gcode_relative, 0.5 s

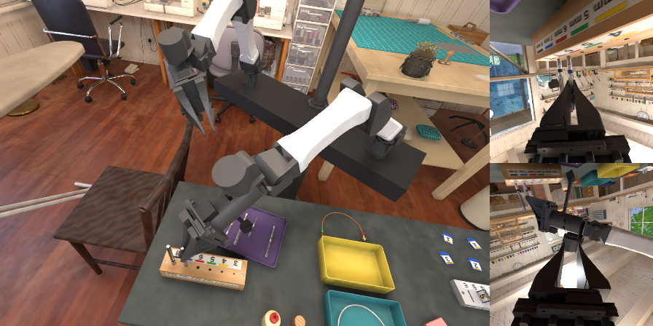R 550 -5 210, 34 92 -19, -87 39 29, 21. L 744 151 86, 89 -15 -42, 16 99 0, 6. Camera 821 329 547, -55 -43 -72, -69 72 9

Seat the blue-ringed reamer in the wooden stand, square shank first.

T1 G91 G1 X0.0 Y0.0 Z0.0 A0.0 B0.0 C0.0 S20.6
T2 G91 G1 X-0.2 Y0.1 Z-7.2 A0.0 B-0.2 C0.0 S0.0
